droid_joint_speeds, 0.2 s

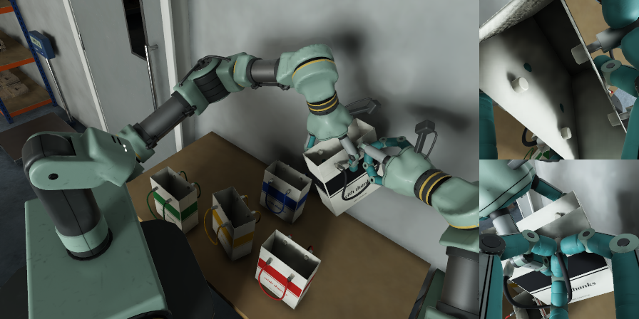R joints 91 34 -54 79 -76 75 -112, 583 -44 1393, 14 95 -28, 80 -27 -53, 7, tips 0 -11 131, 10 5 132, -10 6 132. L joints 114 16 -76 82 -126 114 -63, 569 6 1338, 42 -20 -89, -11 -98 17, 69, tips 0 48 146, 33 -23 146, -33 -22 146. Torso joints 453. Base. Camera 91 -340 1801, 38 63 -68, 88 -47 6

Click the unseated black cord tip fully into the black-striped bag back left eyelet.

[0.01, 0.01, 0.00, -0.02, 0.01, 0.03, -0.03, 1.00, 0.000, -0.009, 0.014, 0.010, 0.008, 0.011, -0.010, 0.003, 0.015, -0.01, 0.02, 0.01, 0.03, -0.01, -0.01, 0.05, 0.63, 0.000, 0.000, 0.000, -0.002, -0.010, 0.006, -0.008, 0.000, 0.006, 0.000, 0.000, 0.000, 0.00]
